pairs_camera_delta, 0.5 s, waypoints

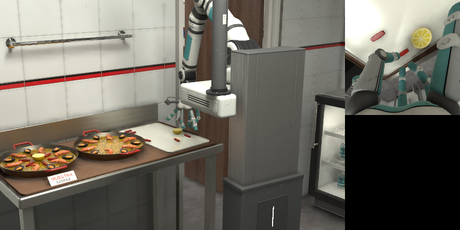R 73 51 2286, 1 97 26, 81 -16 56, 29, tips 0 -22 146, 113 -37 129, 13 18 146, -13 18 146, -113 -37 129. Base. Camera 705, 0 -97 -26

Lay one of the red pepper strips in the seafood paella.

position x=+0 y=+38 z=+11 rotation rx=+0.0 ry=+0.5 rz=+0.1 grip=-3 thumb thumb_x=+0 thumb_y=+3 thumb_z=+0 index index_x=+0 index_y=+0 index_z=+0 middle middle_x=-1 middle_y=-2 middle_z=+0 ring ring_x=+2 ring_y=-2 ring_z=+0 little little_x=-1 little_y=+0 little_z=-1 | base forward=+0 left=+0 turn_left=+0.0
